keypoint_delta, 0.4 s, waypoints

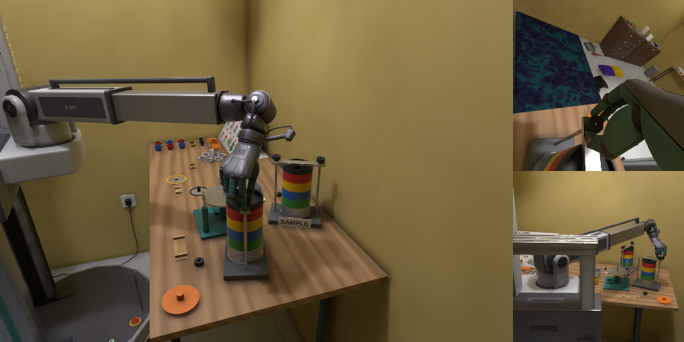R -27 361 640, 0 100 0, -46 0 -89, 23, tips 14 29 122, 24 67 123, 7 66 123, -8 32 78, -18 32 70. Base. Camera 1376, 0 40 91, 100 0 0

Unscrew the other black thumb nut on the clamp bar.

R499499499470501485528501514t502517494i499488498m500491496r500499496l501499495 B500500500
